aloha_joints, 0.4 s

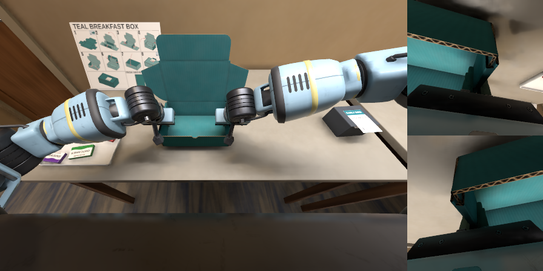R joints 133 23 -120 107 -116 62 -86, 557 -96 55, 46 0 -89, 0 100 0, 9. L joints 97 38 -76 111 -132 87 -110, 555 155 55, 45 0 -90, 0 100 0, 9. Torso joints 369. Base. Head 0 55. Camera 199 0 480, 57 0 -82, 0 -100 0
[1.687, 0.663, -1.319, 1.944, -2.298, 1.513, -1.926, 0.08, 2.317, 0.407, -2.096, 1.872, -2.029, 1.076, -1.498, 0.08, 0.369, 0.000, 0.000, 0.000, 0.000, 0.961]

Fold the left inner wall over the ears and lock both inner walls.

[1.686, 0.666, -1.319, 1.947, -2.305, 1.514, -1.921, 0.00, 2.319, 0.414, -2.096, 1.872, -2.019, 1.074, -1.510, 0.00, 0.369, 0.009, 0.047, 0.002, 0.001, 0.960]
